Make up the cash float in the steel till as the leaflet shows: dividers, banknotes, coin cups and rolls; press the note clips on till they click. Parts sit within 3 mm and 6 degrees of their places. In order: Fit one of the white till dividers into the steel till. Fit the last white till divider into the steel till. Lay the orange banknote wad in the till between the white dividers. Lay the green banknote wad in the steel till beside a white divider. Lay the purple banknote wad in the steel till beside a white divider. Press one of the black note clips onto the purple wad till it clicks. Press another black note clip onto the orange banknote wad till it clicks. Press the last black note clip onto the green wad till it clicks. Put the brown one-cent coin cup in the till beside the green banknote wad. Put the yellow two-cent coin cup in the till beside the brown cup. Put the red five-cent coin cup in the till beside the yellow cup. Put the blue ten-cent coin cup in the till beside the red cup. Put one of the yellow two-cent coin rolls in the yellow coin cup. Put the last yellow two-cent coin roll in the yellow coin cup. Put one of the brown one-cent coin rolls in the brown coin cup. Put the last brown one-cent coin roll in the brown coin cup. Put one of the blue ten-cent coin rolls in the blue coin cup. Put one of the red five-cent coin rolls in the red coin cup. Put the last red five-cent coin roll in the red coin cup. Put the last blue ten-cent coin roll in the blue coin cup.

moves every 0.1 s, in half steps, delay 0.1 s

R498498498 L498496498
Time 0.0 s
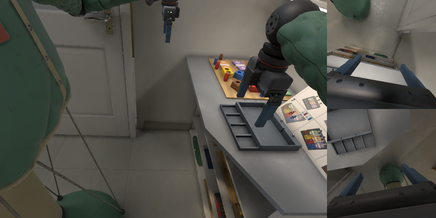C540 R563576343500600500507500400110e555532218 L507571460500600500493500600110e392551499

R494496483 L488506494e495490503
R488494458502504498500 L473522492502500498500e473488498
R486498427502506498500 L461546490e454502488
R488506404502506500500 L455572492e447522475
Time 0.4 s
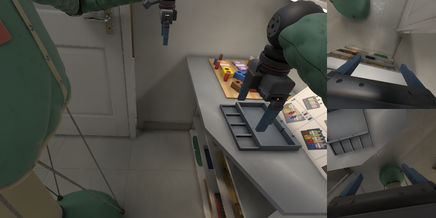C540 R561576335501600500505500400110e552532209 L502577459501600501493499600110e385552497

R494512395500508500500 L451590493
R496514394500510500500 L451592491
R496516394500508500500 L448594489
R494514395498508502500 L448590487
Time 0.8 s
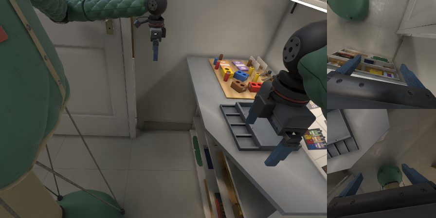C540 R560579313501600501499501400110e542533187 L492597457501600501493500600110e370561488

R494514393498508502500e445494412 L443588484
R494514395500508500500e442490415 L442584480
R495514397500508500500e438492416 L439582477e441532448
R494514393500510500500e432492419 L437580473e440530444
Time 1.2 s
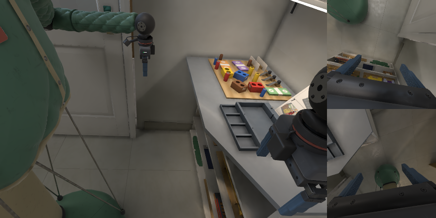C540 R559582290501600501492501400110e528531167 L480616454501600500493500600110e355567477

R494514395500508500500 L434578470
R496514392500508500500 L431576467
R494514393498508500500 L430570463
R496514392498510500500 L427568459
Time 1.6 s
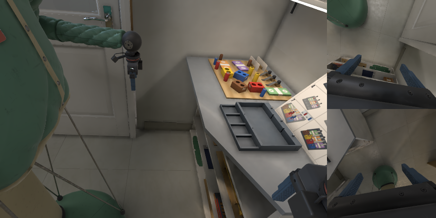C540 R558586267501600501486501401110e511529150 L465633447501600501493499600110e340569465

R496514394500508500500e420480438 L427564457
R496516392500508500500e416474437 L424562454
R494514393500510500500 L421558452
R494514393500510500500 L421554450
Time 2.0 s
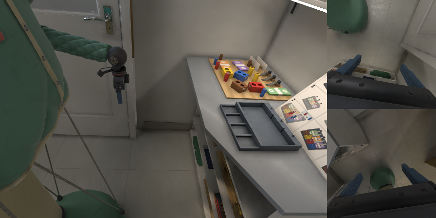C540 R558589244501600501480501402110e492524137 L449647437501600501493499600110e326566452

R494514393498508500500 L420550446
R495514397498508500500 L420544444
R497512413500506500500 L424536447
R497506441500504500500 L436528455
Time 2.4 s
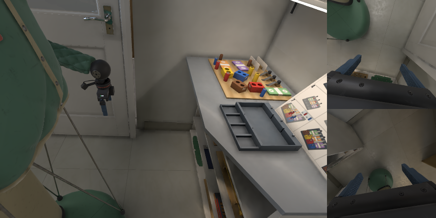C540 R557593224500600500474500403110e479521130 L434656427501600501493499600110e316563442

R497502462498504500500 L446522461498500502500e461492437
R499500476 L450520462e451512392
R499498488 L451516464e448524352
L453514464e453526330
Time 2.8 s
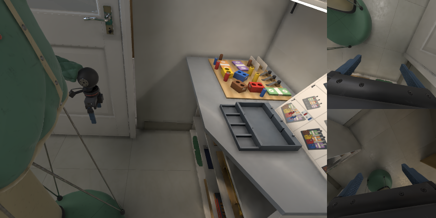C540 R557594216500600500472500404110e471518126 L421661417500600500493500600110e304562417

L455512465e464522322
L455510465e477518317
R499498504 L456510467e486512314
L458508467e498506318
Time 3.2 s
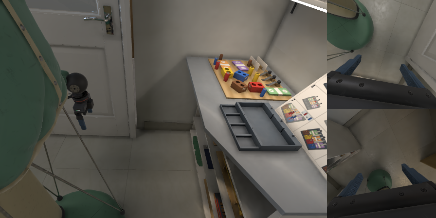C540 R557594216500600500472500404110e472518127 L412663409500600500493500600110e298566378

L458506467e511500323
L458506467e521496331
L467504473e524494370
L482502486e514496427
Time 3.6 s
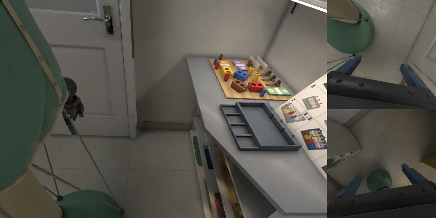C540 R557594216500600500472500404110e472518127 L403665401500600500493500600110e301565344

Le505498476
hold
hold
hold
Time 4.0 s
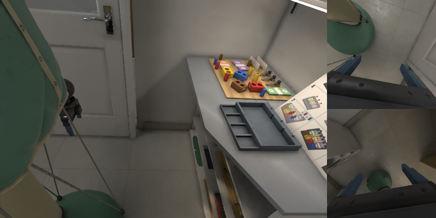C540 R557594216500600500472500404110e472518127 L403665401500600500493500600110e302565342

hold
R496496501 L498498500
R496494501 L496498501
hold
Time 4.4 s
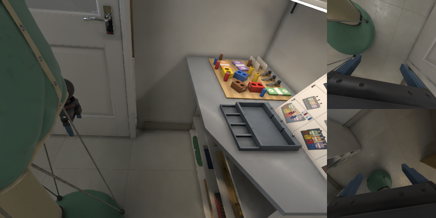C540 R556594216500600500472500404110e472518127 L403665401500600500493500600110e302565342

hold
hold
B501501501
B503506507
B507514517
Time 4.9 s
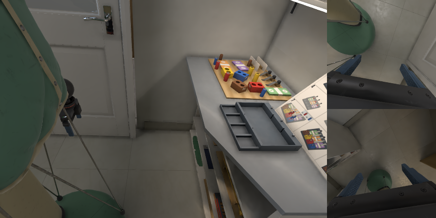C540 R557593217500600500473500404110e474518128 L402665401500600500493500600110e302565342

R499496506500500500500 B512522527
B516530535
B519537544
B521544552
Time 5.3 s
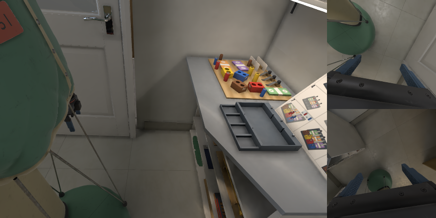C540 R569593242500600501481501402110e498518150 L399665412500600500484500599110e305565345

B524549559
B527554565
B528558569
B529563574
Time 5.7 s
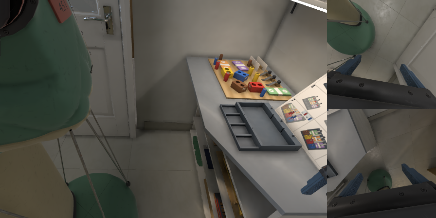C540 R588594296500600501500501400110e536518195 L390664432500600500466499594110e310565349

B529563574
B531565577
R496496501 B530563574
B529561572
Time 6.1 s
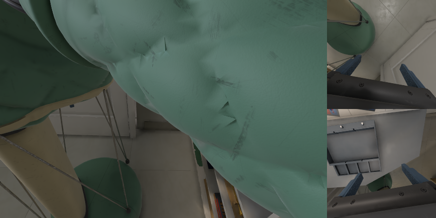C540 R597593366500600500522500402110e569518254 L373665455500600500446500584110e313565355

B527557568
B525552562
B523546555
B521541549
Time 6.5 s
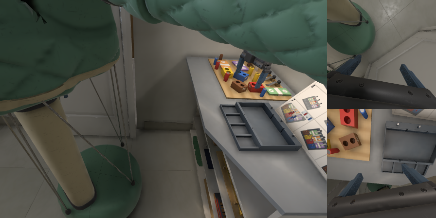C540 R593594421500600500538500408110e582518297 L357665469500600500432500573110e315565359

B517534541
B513526531
B509517520
B505509511
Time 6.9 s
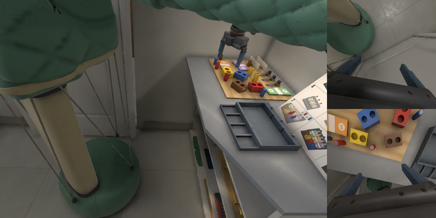C540 R583593461500600500550500414110e589518339 L343665478500600500423500564110e317564363

hold
hold
hold
hold
